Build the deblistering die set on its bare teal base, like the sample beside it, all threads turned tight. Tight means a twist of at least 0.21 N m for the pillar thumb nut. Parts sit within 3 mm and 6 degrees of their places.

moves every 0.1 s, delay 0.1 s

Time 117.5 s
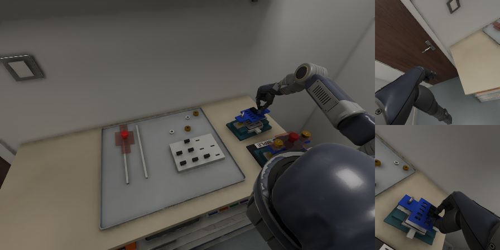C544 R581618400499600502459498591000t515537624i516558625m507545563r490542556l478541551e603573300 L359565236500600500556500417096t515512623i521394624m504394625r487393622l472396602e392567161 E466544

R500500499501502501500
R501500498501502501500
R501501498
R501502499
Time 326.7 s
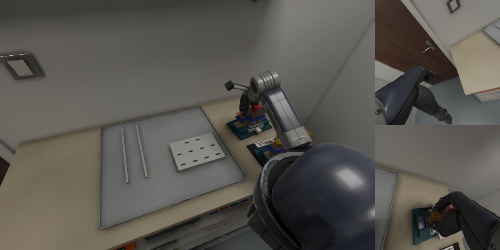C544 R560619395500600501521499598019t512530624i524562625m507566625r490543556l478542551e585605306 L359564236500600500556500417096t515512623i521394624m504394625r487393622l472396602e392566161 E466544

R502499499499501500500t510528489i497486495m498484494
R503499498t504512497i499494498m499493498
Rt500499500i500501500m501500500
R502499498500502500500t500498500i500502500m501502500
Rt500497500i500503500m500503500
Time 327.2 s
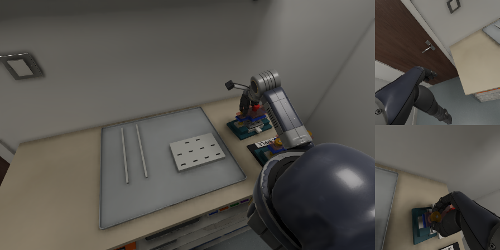C544 R561619395500600501522499598023t512528624i525564626m507568626r490543556l478542551e585604306 L359564235500600500556500417096t515512623i521394624m504394625r487393622l472396602e393566161 E466544

R502500499500497500500t500496500i499503500m500503500
R502500499500482500500t501495500i499506500m499505500r500498504l500499503
R501500499500467500500t502496500m499503499
R500499499500460500500t502498500i499505499m499499499r500498507l501498506
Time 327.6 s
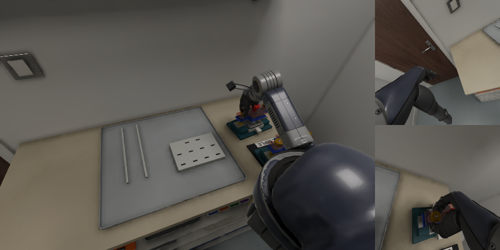C544 R561619395500600500505500600032t513524624i524569626m507572626r490542558l478541552e587604304 L359564235500600500556500417096t515512623i521394624m504394625r487393622l472396602e392566161 E466544

R500499500500461500500t502505501i499494500m500494500r500499508l501498507e508490500
R500499500501475500500t501505500i500495500m500495500
Rt501505500m500495500
Rt500506500i500497500m500495500r500500501
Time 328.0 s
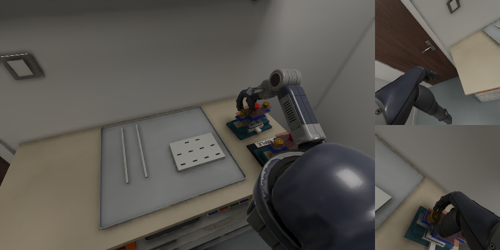C544 R561619395500600501460500592026t515527625i524567626m506568625r490540566l479539560e589602304 L359564236500600500556500417096t515512623i521394624m504394625r487393622l472396602e392566161 E466544

Rt501500500i500499500m500495500
Rt501506498i499496499m500497499r500500499l500501499
Rt502519494i498490497m499492496r500500497l501501498
Rt503531488i498484495m499486494l501500497
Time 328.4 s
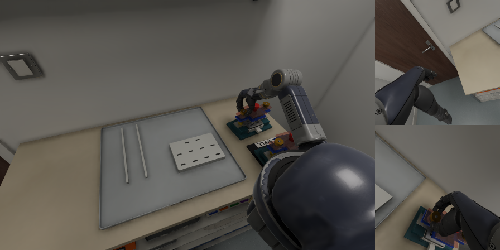C544 R561619395500600501461499592023t515528624i524566625m506566625r490540565l478539559e589602304 L359564236500600500556500417096t515512623i521394624m504394625r487393622l472396602e392566161 E466544

R501499499500501500500t504533486i498483494m499485493r500500497l501500497
R501499499500507500500i498482494m500485493r500500497
R500499499500514500500r500500497l501500497
R500499499500516500500r500500497
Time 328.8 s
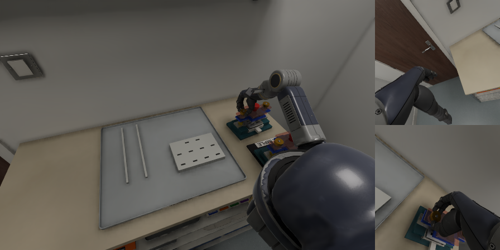C544 R561619395500600501470500596020t513530624i525565625m506565625r490540562l479539556e588603303 L359564236500600500556500417096t515512623i521394624m504394625r487393622l472396602e392566161 E466544

R500499499500516500500m499484493r500500497l500501498
R501499499500517500500t508532487r500501497l500500498
R501498500500517500500e499499502
R501498500500517500500t511532487r500501498l500501498
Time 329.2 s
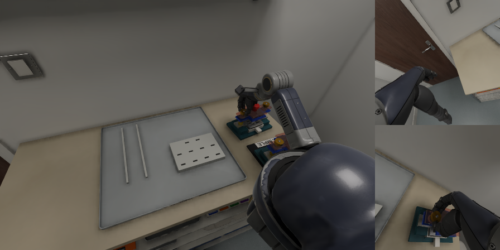C544 R561620395500600500495500600019t509530623i525563625m507566625r490541558l479539553e588604304 L359564236500600500556500417096t515512623i521394624m504394625r487393622l472396602e392566161 E466544

R502499499500517500500
R502499499500517500500t514532487r500501498
R502498499500516500500
R502498499500511500500t515532486r500501499l500501499
